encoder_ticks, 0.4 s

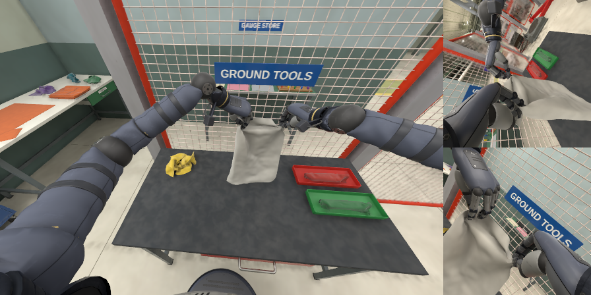R joints 95 60 -95 110 51 -37 48, 621 -194 1260, 37 16 -91, 84 36 40, 0, tips 13 46 122, 18 56 125, 4 54 125, -13 50 122, -28 51 109. L joints 74 20 -58 84 78 -65 -42, 617 -28 1259, 41 -10 -91, 1 99 -11, 0, tips 16 -50 120, 29 -52 125, 5 -56 127, -12 -48 122, -27 -50 109. Torso joints 894. Base. Head 5 45. Camera 130 7 1608, 70 6 -71, 9 -100 0
3124,2728,963,3297,2631,1627,2591,0,13,46,122,18,56,125,4,54,125,-13,50,122,-28,51,109,2886,2278,1385,3005,2940,1307,1565,0,16,-50,120,29,-52,125,5,-56,127,-12,-48,122,-27,-50,109,894,0,0,2048,2104,2560

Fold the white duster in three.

3118,2660,937,3166,2689,1695,2518,0,19,71,107,20,36,116,5,46,121,-13,50,122,-28,51,109,2894,2227,1391,2856,2962,1326,1451,0,19,-69,109,20,-36,117,5,-44,120,-12,-47,122,-28,-50,109,896,0,0,2048,2104,2560
